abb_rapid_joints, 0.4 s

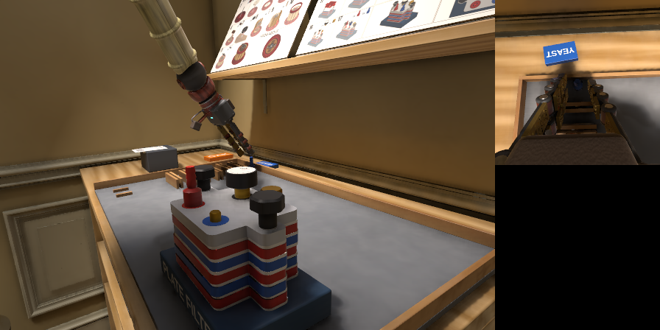R joints -46 63 29 43 -57 25 86, 710 563 86, 57 9 -81, 16 -99 0, 34. Torso joints 426. Camera 350 -313 252, 38 90 -23, 92 -39 -4
MoveAbsJ [-45.9,63.4,29.5,42.8,-56.7,24.5,85.5], vmax, fine, tool0;
g_MoveTo 34.5;
Set_torso [426.4];

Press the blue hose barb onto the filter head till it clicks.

MoveAbsJ [-45.5,67.8,27.9,39.8,-56.3,24.4,84.8], vmax, fine, tool0;
